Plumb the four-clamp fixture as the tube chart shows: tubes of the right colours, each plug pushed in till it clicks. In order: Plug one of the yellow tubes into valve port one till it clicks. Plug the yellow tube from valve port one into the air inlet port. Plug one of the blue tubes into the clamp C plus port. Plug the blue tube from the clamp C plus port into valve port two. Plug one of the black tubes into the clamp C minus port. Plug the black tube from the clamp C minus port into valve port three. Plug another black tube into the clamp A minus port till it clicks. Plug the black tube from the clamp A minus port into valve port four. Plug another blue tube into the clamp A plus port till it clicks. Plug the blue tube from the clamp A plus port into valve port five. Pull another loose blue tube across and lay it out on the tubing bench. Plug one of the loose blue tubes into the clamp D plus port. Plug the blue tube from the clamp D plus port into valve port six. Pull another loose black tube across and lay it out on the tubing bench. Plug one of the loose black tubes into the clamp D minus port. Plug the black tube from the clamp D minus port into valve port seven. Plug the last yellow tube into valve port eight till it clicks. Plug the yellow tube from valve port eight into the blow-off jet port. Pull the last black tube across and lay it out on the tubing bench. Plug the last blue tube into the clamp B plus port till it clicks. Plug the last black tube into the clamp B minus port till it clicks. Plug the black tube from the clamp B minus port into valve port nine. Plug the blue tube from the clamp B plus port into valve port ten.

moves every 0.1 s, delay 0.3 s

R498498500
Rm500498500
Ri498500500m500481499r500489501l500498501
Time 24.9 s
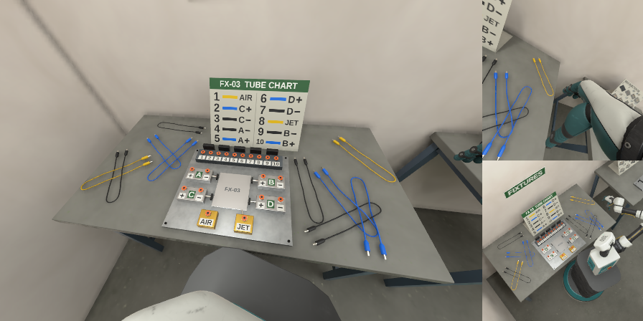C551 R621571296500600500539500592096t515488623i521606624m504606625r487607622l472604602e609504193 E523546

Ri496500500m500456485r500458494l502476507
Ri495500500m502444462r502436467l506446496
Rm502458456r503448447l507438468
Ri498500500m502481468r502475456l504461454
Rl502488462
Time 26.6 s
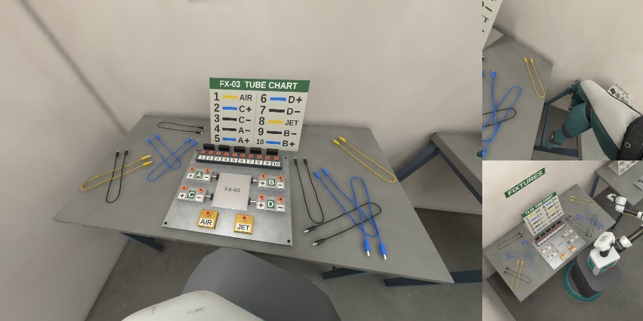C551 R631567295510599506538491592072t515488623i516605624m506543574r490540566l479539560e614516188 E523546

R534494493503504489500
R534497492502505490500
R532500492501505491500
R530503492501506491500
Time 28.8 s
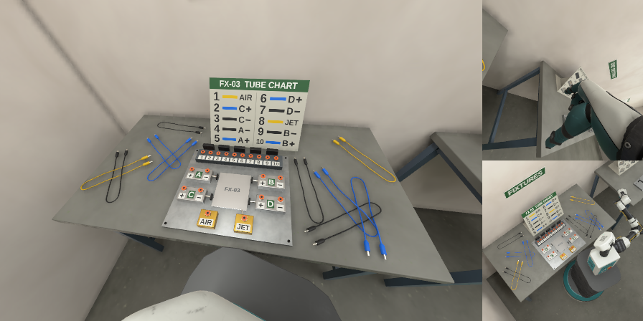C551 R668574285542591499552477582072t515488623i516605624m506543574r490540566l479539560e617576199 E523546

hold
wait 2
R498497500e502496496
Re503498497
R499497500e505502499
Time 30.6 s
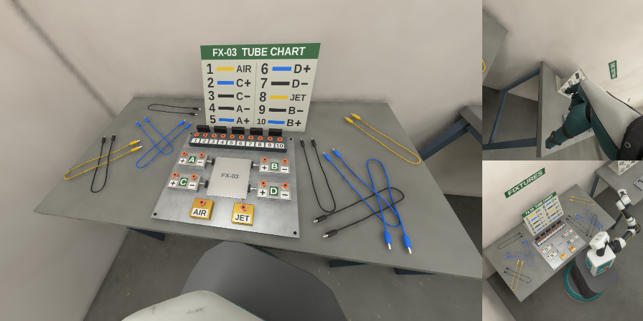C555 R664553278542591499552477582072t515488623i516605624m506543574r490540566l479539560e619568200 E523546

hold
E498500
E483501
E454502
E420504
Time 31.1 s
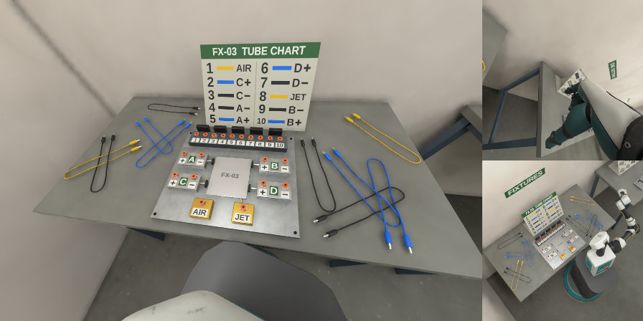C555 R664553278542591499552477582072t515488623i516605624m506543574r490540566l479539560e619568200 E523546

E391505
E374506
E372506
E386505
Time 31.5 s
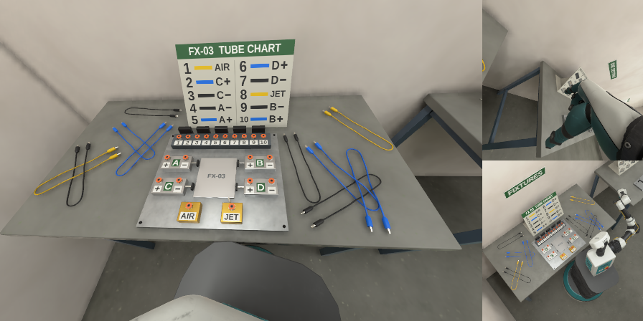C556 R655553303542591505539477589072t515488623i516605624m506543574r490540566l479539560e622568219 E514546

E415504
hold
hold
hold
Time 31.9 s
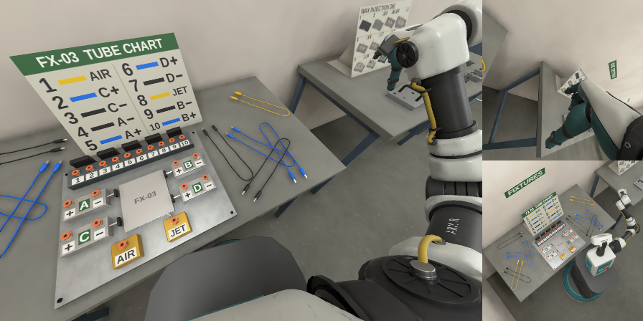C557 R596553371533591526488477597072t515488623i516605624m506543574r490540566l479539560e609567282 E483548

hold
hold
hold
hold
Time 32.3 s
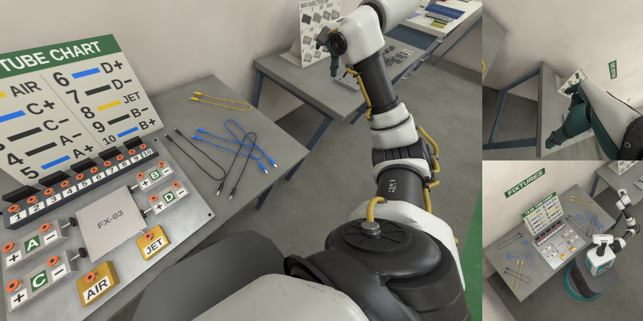C557 R570553386529591531472477593072t515488623i516605624m506543574r490540566l479539560e599567300 E473548

R499497499t500508502i500493502
Rt500512501i500489501
R499497499t500511501i500488501
Rt500510498i500488495
Rt500509493i500488488
Rt500512486i500487483
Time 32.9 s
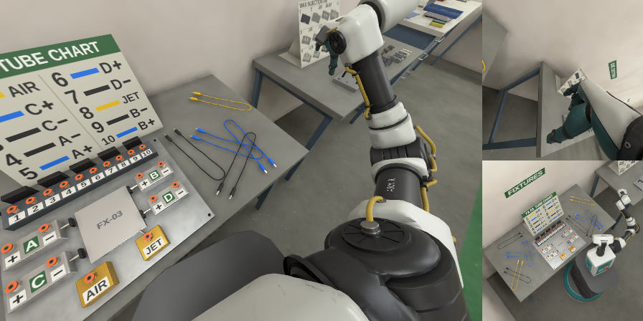C557 R570552386529591531472477593055t515499625i516594625m506543574r490540566l479539560e598568300 E473548

Rt501511484i501490487
Rt501512488i501490493
Rt501513494i501490498 B499504503
Ri501492500 B498510507
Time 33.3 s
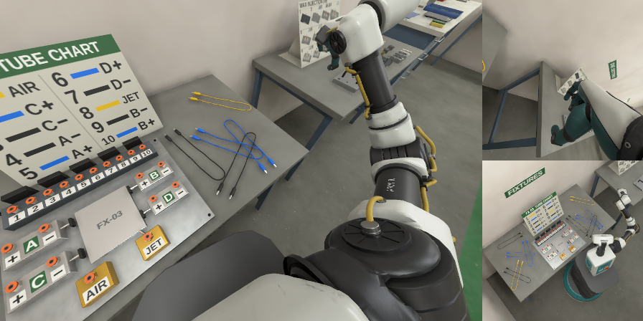C557 R570552386529591531472477593033t516512612i516578609m506543574r490540566l479539560e598568300 E473548

Rt501509499 B497517511
Rt500502500i500499500 B496523515
Rt500501499i501494498m500500499r500500498l500500499 B495529519
Rt500499500i500497500m500500501r500500499l501500500 B494535524
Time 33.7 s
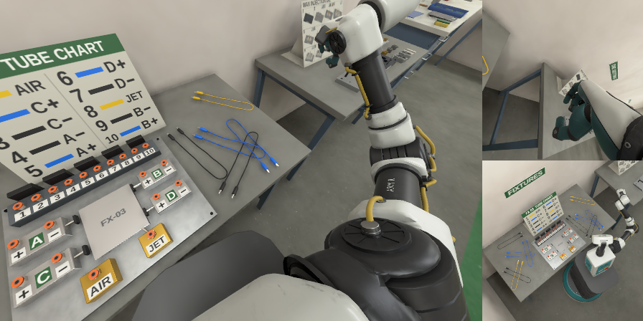C557 R570553385528591531472477593015t517525606i517568608m506543574r490540566l479539560e597568300 E473548

Rt500502500r501500500 B492540527
Rt501506498i501494498m500500499r500500499l500500499 B491545531
Rt500501500i500501500m500500499r500501500l500499500 B490550534
Ri500501500m500501500r500500501 B489555537
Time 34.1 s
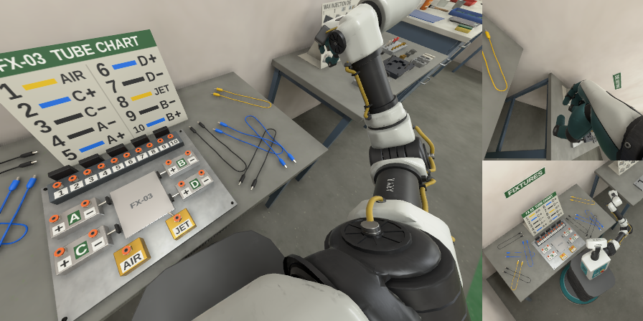C557 R570552385529591531472477593012t517527606i518565608m506543574r490540565l479539559e598568300 E473548

Rt500499501m500500501r500500501l500500501 B488559540
Rt500500501m500500501 B488562542
B487565544
R499497499 B486567546
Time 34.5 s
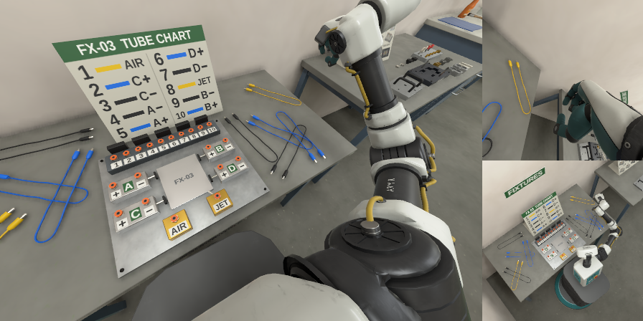C557 R570552385529591531472477593011t517528606i518565607m506544574r490540566l479539559e598568300 E473548

B485569547
B485572548
B485571548
B485571548
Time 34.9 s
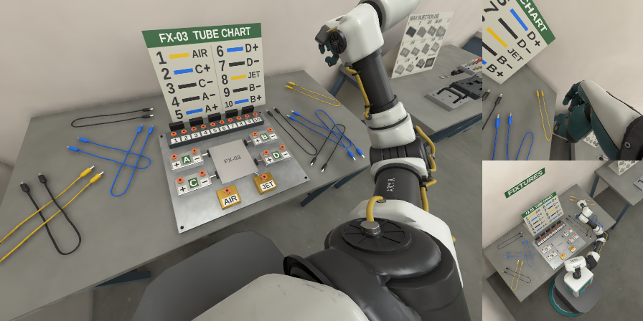C557 R570552385529591531472477593010t517529607i518565607m506543574r490540566l478539560e598568300 E473548

B485570548
B485570548
B486568546
B486568546
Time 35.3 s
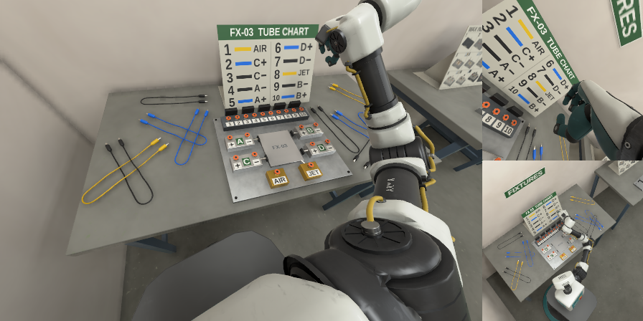C557 R570552386529591531472477593010t517529607i518565607m506543574r490540566l478539560e598568300 E473548

B486564544
B488560541
R502499499500500501500 B489558539
R500499499 B489553536
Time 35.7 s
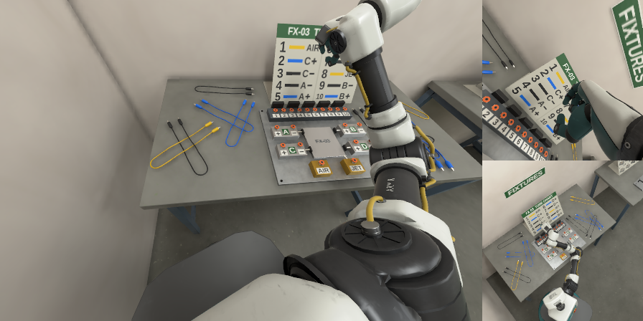C557 R571552386529591531472477593010t517529607i518565607m506543574r490540566l478539560e599568301 E473548

B490548533
B491544529
B493539526
B494533522
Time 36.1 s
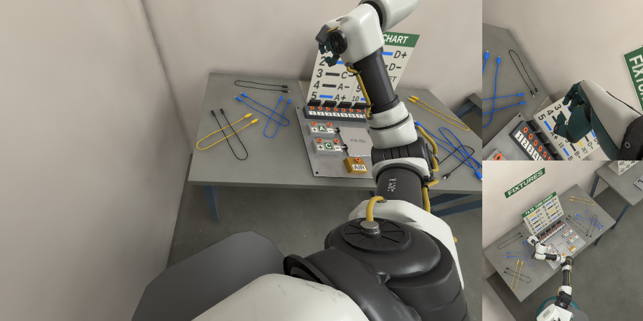C557 R571552386528591531473477593010t517529607i518565607m506543574r490540566l478539560e600567300 E473548

B495527518
B496521514
B497515510
B499508506
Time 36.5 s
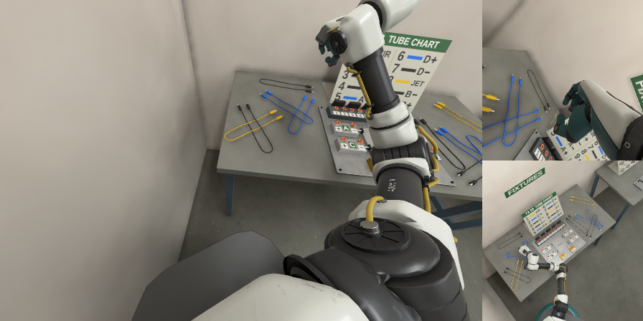C557 R571552386528591531472477593010t517529607i518565607m506543574r490540566l478539560e600567300 E473548

hold
hold
hold
hold
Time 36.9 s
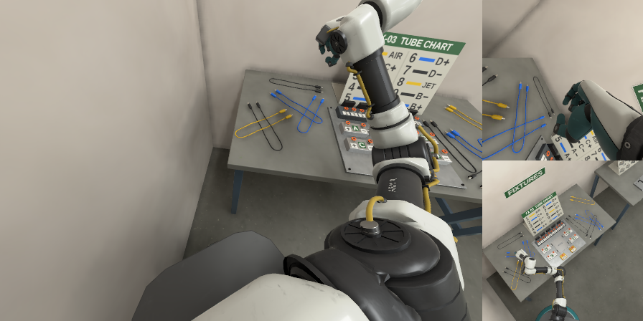C557 R571552386528591531472477593010t517529607i518565607m506543574r490540566l478539560e600567301 E473548

hold
hold
hold
hold
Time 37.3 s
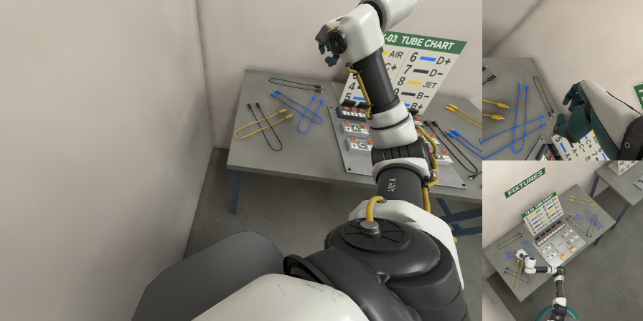C557 R570552386528591531473477593010t517529607i518565607m506543574r490540566l478539560e599567300 E473548

R500503500500498496500
R500511500499494492500
R493527501499490486500
R486543501499487482500
R479556502500485480500
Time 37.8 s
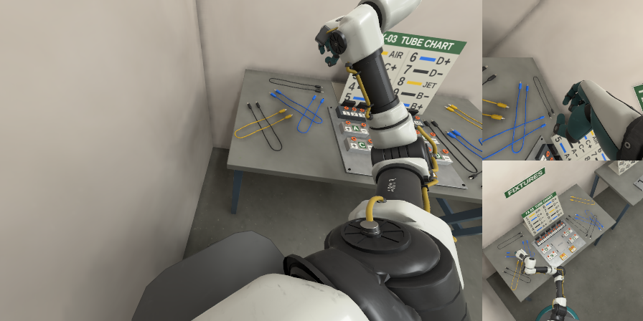C557 R571554386531590531470478593010t517529607i518565607m506543574r490540566l478539560e600567299 E473548

R479559501501485480500
R482560501502487482500
R488560500503490484500
R494556500503493488500
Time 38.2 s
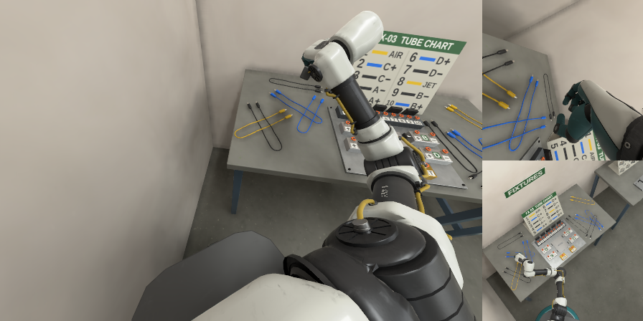C557 R567569387544582536452488587010t517529607i518565607m506543574r490540566l478539560e597576297 E473548

R499549499502495491500
R501536499501497495500
R502526500
R502514500
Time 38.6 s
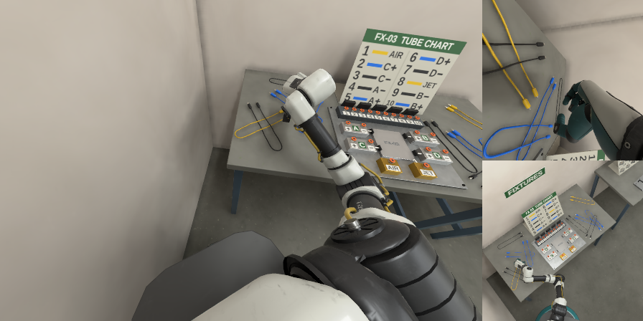C557 R562593388555570546438498578010t517529607i518565607m506543574r490540566l478539560e589596289 E473548

R501506499
R500500499
R499499499
hold
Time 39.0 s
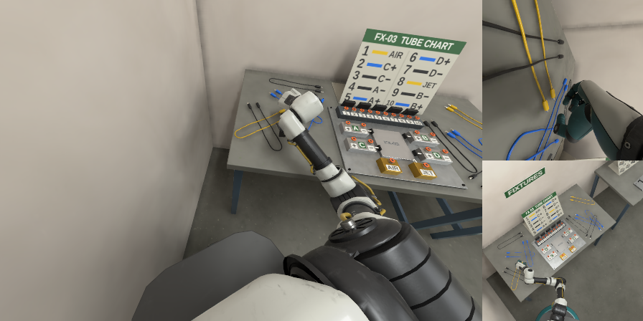C557 R563606388557567548435500576010t517529607i518565607m506543574r490540566l478539560e588601284 E473548

hold
hold
R500504500500504500500
R499511501500507500500
R499515501500508500500
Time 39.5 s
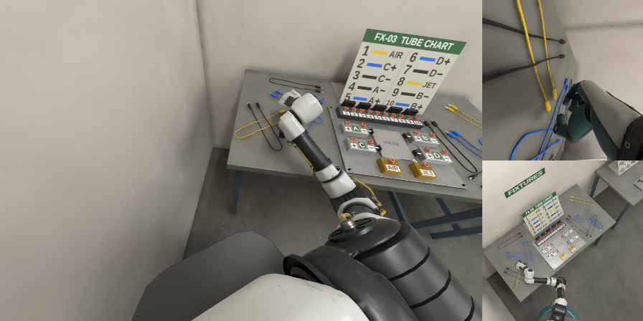C557 R563606388557567548436500576010t517529607i518565607m506543574r490540566l478539560e588602283 E473548

R499515501501508499500
R499513500
R499511499500502500500
R500506498
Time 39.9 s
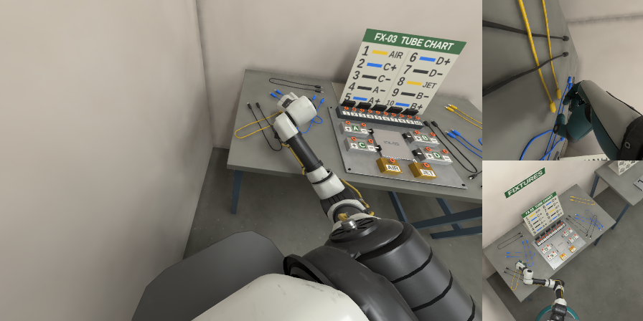C557 R563611389560567543441500581010t517529607i518565607m506543574r490540566l478539560e581607283 E473548

R500504499t500505500i500496501
R499502499
Ri500495500
Ri501494500
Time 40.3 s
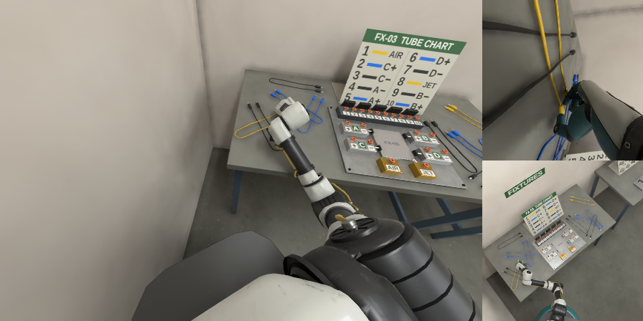C557 R563616389562567541445500584010t517529607i518565607m506543574r490540566l478539560e576610282 E473548

R500499499
Rt501501500i501495500
Rt501501498i501497498
R501498499t501507496i501492495m500500497r500500498l501500498
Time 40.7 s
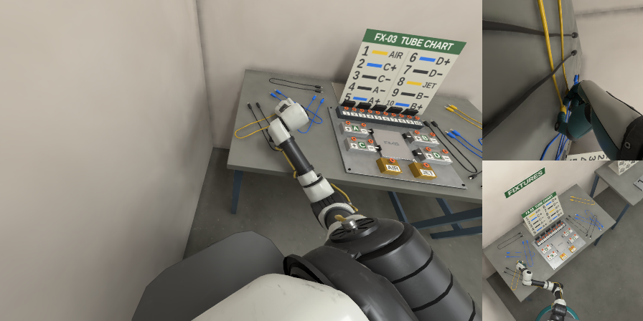C557 R563616389562567541445500584003t517534607i518560608m506543574r490540566l478539560e576611282 E473548

R501496498t501513492i502487491r500500497
R500491498i502488493m500500497l501500497
R499486499t501509496i500491495m500500497r500500497l501500497
R499485499t502509496i496491495m500500497r500500497
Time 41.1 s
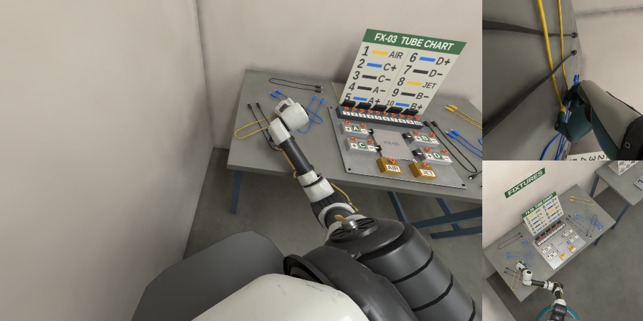C557 R563616389562567541445500584002t518534606i518558608m506543573r490540565l479539559e576610282 E473548

R499482499t502505498i496493496m500500497r500500497l500500498
R499487499t502506497m500500497r500500497l500500498
R500493499m500500497l500500498
Rm500500497r500501497l500501498
